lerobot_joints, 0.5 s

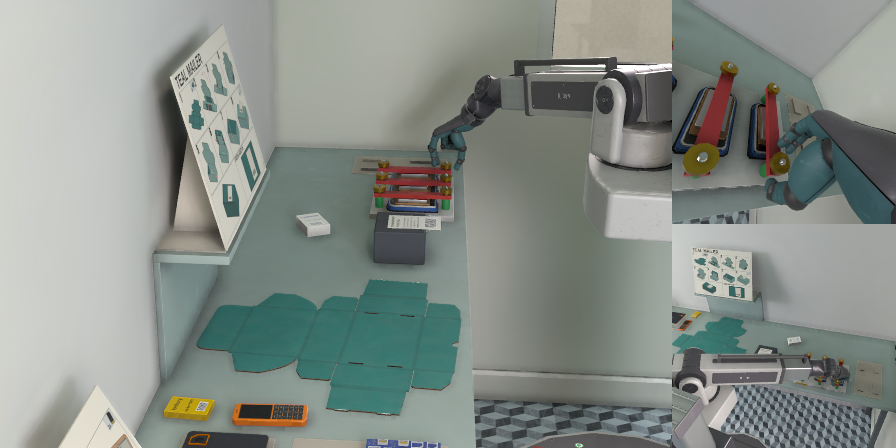R joints 56 77 99 26 -47 -44, 470 -503 68, 0 0 -100, 91 -41 0, 45, tips 15 17 122, 23 77 123, 6 77 123, -9 31 79, -18 32 70. Torso joints 697. Base. Camera 250 2149 941, 17 -91 -37, -98 -19 0
{"j1.pos": 56.3, "j2.pos": 77.2, "j3.pos": 99.1, "j4.pos": 25.6, "j5.pos": -47.5, "j6.pos": -44.4, "grip.pos": 48, "thumb_x.pos": 15.0, "thumb_y.pos": 17.1, "thumb_z.pos": 121.8, "index_x.pos": 23.3, "index_y.pos": 77.1, "index_z.pos": 122.7, "middle_x.pos": 6.2, "middle_y.pos": 77.4, "middle_z.pos": 122.9, "ring_x.pos": -8.7, "ring_y.pos": 31.1, "ring_z.pos": 78.6, "little_x.pos": -18.0, "little_y.pos": 32.0, "little_z.pos": 70.1, "t1.pos": 696.8, "forward.pos": 0.0, "left.pos": 0.0, "turn_left.pos": 0.0}

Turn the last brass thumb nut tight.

{"j1.pos": 53.6, "j2.pos": 77.6, "j3.pos": 117.4, "j4.pos": 23.2, "j5.pos": -46.9, "j6.pos": -40.6, "grip.pos": 38, "thumb_x.pos": 15.3, "thumb_y.pos": 17.5, "thumb_z.pos": 121.7, "index_x.pos": 23.3, "index_y.pos": 77.3, "index_z.pos": 122.7, "middle_x.pos": 5.8, "middle_y.pos": 76.9, "middle_z.pos": 122.9, "ring_x.pos": -8.8, "ring_y.pos": 31.0, "ring_z.pos": 78.2, "little_x.pos": -17.6, "little_y.pos": 32.3, "little_z.pos": 70.6, "t1.pos": 696.8, "forward.pos": 0.0, "left.pos": 0.0, "turn_left.pos": 0.0}
